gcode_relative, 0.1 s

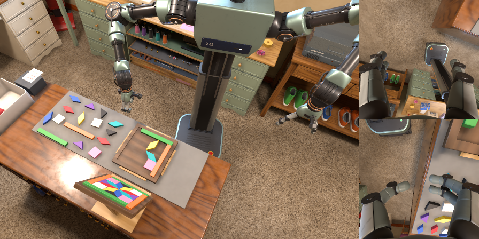R 306 -451 986, 0 0 -100, 100 -3 0, 35, tips 0 -26 130, 12 26 131, -12 26 131. L 410 361 1227, 0 0 -100, 0 -100 0, 126, tips 0 75 145, 12 -74 147, -12 -74 147. Base. Camera 1034 -93 2084, -54 -5 -84, -18 98 6

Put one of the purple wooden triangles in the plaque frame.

T1 G91 G1 X0.0 Y0.0 Z0.0 A0.0 B0.0 C0.0 S35.0
